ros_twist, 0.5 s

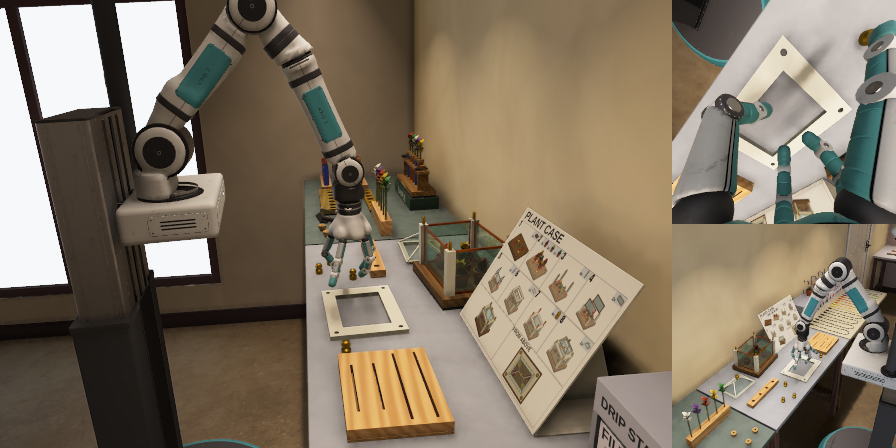R 469 -4 924, 0 1 -100, 97 -26 0, 50, tips 0 -36 146, 112 -36 130, 19 26 146, -19 26 146, -110 -36 132. Base. Camera 268 -1170 1430, 14 94 -31, 99 -16 -5

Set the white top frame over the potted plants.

twist: {linear: {x: -0.088, y: -0.058, z: -0.050}, angular: {x: -0.01, y: 0.00, z: 0.33}}
gripper: {position: 0.051}
thumb: {thumb_x: 0.000, thumb_y: 0.004, thumb_z: 0.000}
index: {index_x: 0.001, index_y: -0.001, index_z: 0.001}
middle: {middle_x: 0.001, middle_y: 0.002, middle_z: 0.001}
ring: {ring_x: 0.000, ring_y: 0.001, ring_z: -0.001}
little: {little_x: -0.002, little_y: 0.000, little_z: -0.001}
cmd_vel: {linear: {x: 0.000, y: 0.000}, angular: {z: 0.000}}
